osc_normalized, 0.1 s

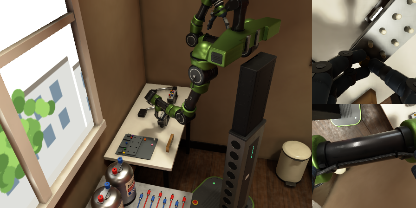R 276 -197 1626, 0 0 -100, 100 0 0, 126, tips 0 -75 146, 12 74 147, -12 74 147. L 524 124 953, 1 2 -100, -42 -91 -2, 0, tips 0 14 144, 12 -6 147, -12 2 143. Base. Camera -662 1274 2261, 60 -56 -58, -71 -70 -5

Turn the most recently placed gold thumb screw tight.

[0.000, 0.000, 0.000, 0.000, 0.000, 0.000, -1.00, 0.000, 0.000, 0.000, 0.000, 0.000, 0.000, 0.000, 0.000, 0.000, 0.000, 0.000, 0.000, 0.000, 0.000, 0.000, 1.00, 0.000, 0.000, 0.000, 0.000, 0.000, 0.000, 0.000, 0.000, 0.000, 0.000, 0.000, 0.000]
